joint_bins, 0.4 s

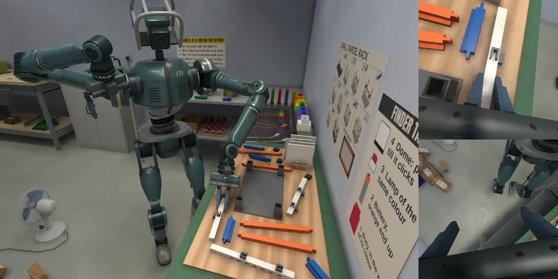R joints 133 54 -108 107 -45 111 34, 327 -248 389, -33 0 -94, -35 93 12, 110. L joints 87 24 -124 86 -123 26 -130, 561 60 26, 45 -35 -82, -62 -78 0, 18. Torso joints 420. Base. Camera 1172 -236 645, -83 34 -45, 39 92 -3

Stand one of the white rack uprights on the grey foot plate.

128 128 128 128 128 128 128 255 137 131 128 136 135 132 125 0 128 128 128 128
